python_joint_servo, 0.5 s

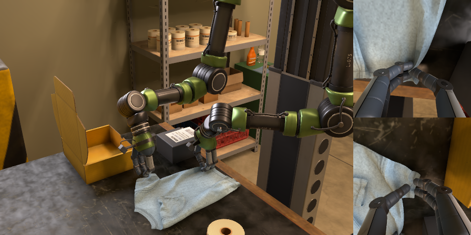R joints -2 5 90 36 -93 95, 497 -155 896, 0 -7 -100, -1 -100 7, 6, tips 0 -13 145, 12 11 147, -12 11 147. L joints -48 -10 101 29 -62 131, 287 -84 866, -1 0 -100, 0 -100 0, 0, tips 0 5 142, 12 -6 144, -12 -6 144. Torso joints 760. Base. Camera 1047 750 1612, -54 -71 -44, -80 61 0
right.servo_j([-0.029, 0.092, 1.568, 0.624, -1.622, 1.654])
right.gripper.move(0.006)
right.move_thumb(0.000, -0.013, 0.145)
right.move_index(0.012, 0.011, 0.147)
right.move_middle(-0.012, 0.011, 0.147)
left.servo_j([-0.845, -0.182, 1.758, 0.514, -1.074, 2.283])
left.gripper.move(0.000)
left.move_thumb(0.000, 0.005, 0.142)
left.move_index(0.012, -0.006, 0.144)
left.move_middle(-0.012, -0.006, 0.144)
torso.move(0.760)
base.move(0.000, 0.000, 0.000)

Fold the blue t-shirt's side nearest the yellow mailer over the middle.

right.servo_j([-0.042, 0.098, 1.544, 0.642, -1.603, 1.647])
right.gripper.move(0.024)
right.move_thumb(0.000, -0.021, 0.146)
right.move_index(0.012, 0.021, 0.147)
right.move_middle(-0.012, 0.021, 0.147)
left.move_thumb(0.000, -0.017, 0.128)
left.move_index(0.012, 0.013, 0.134)
left.move_middle(-0.012, 0.013, 0.134)
